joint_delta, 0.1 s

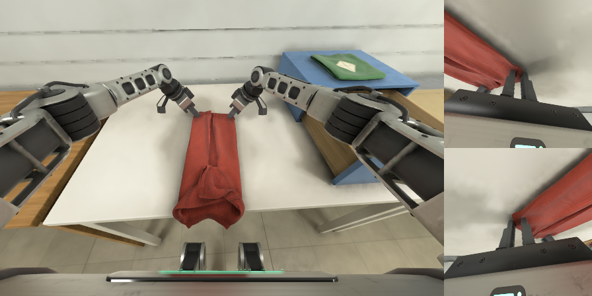R joints 75 11 -82 42 93 -60 -32, 632 -41 800, 20 43 -88, -85 53 6, 14. L joints 77 17 -87 39 105 -60 -44, 641 115 799, 19 -43 -88, 86 51 -6, 13. Torso joints 350. Base. Head 0 52. Camera 115 0 1217, 62 0 -78, 0 -100 0

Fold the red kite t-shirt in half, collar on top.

R499506497517496503512495 L500509498522495505514496 B500500500
